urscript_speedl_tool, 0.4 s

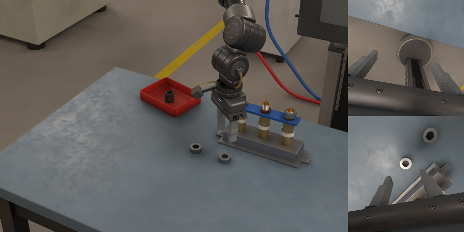R 134 901 1281, 0 100 0, -38 0 92, 56. L 641 734 1357, 0 100 0, -89 0 46, 110. Base. Camera 1851, 0 55 83, 100 1 0

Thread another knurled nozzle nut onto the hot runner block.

speedl(in_tool([0.004, 0.002, 0.121, -0.01, -0.01, -0.74]), a=5) # right
rq_move(125) # right
speedl(in_tool([0.000, 0.000, 0.000, 0.00, 0.00, 0.00]), a=5) # left
rq_move(0) # left
set_base([0.000, 0.000, 0.000])
